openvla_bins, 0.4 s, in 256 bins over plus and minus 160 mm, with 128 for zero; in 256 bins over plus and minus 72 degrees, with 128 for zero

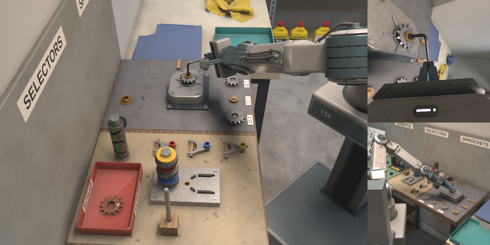R 81 -210 1191, -38 -18 91, -24 -93 -29, 5. Base. Camera 809, -2 -71 -70

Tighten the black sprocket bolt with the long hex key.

128 132 132 128 128 128 0 128 128 128
